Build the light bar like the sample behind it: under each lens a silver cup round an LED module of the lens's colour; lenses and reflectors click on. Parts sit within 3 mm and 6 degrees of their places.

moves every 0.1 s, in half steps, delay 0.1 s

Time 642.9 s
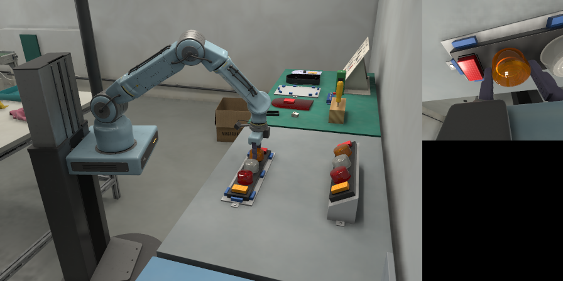C525 R542667579500600501465501406055e484560572

R500526500500500500500
R500534500
R500534500
R498530500
R498518500
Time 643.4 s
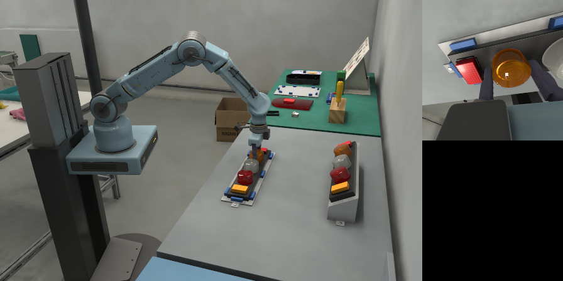C525 R542668580500600498465498406055e485561573

R498504500
R498498500
R498492500
R500492500
hold
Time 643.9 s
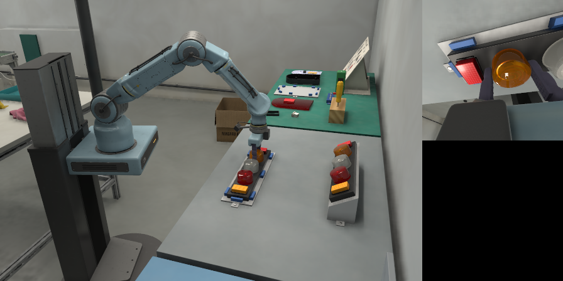C525 R542668579500600499465499406055e484560573

hold
R500502500
R500504500
R500504500
R500500500502500500510
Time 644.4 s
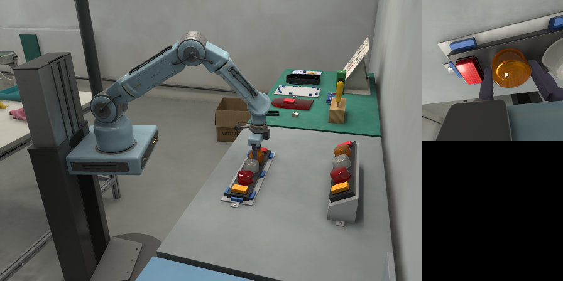C525 R542668579500600499465499406055e484560573

R500500502502500500509
R500500502
hold
R500502502
hold
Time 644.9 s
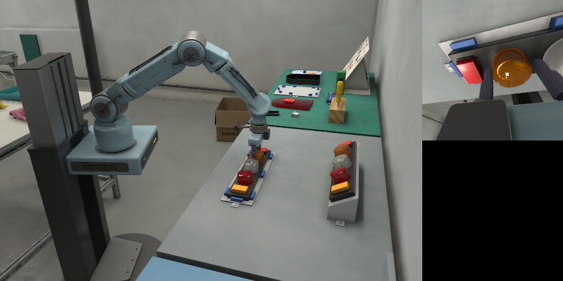C525 R542668580500600500465500406064e484561573

hold
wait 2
R500476500
R500450500
R496428502
R490420503500500500508
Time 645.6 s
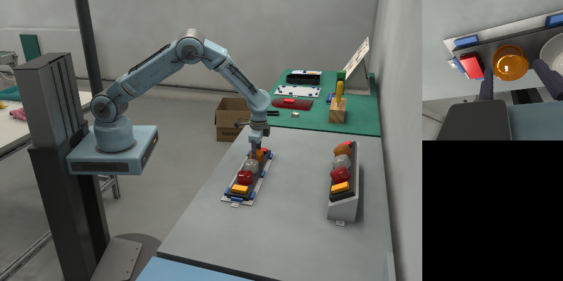C525 R542663580500600500465500406064e482557573

R473420510
R459432515
R457454515
R463474513
R479490509
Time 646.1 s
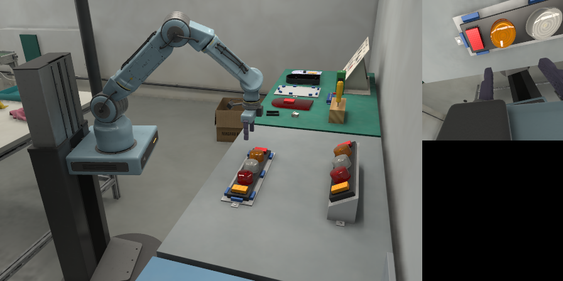C525 R534644583500600500465500406072e471543575

hold
hold
hold
R500500500
hold
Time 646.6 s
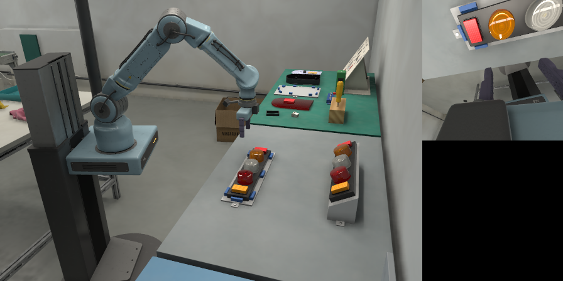C525 R532643584500600500465500406072e469541576

hold
hold
hold
hold
hold
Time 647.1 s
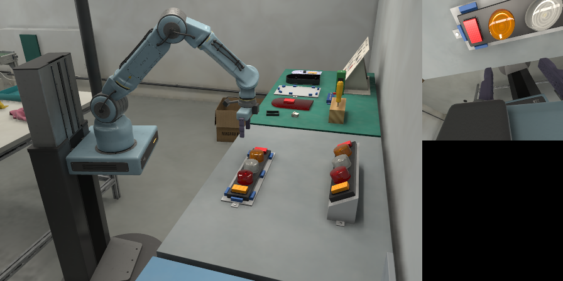C525 R532643584500600500465500406072e469541576

done
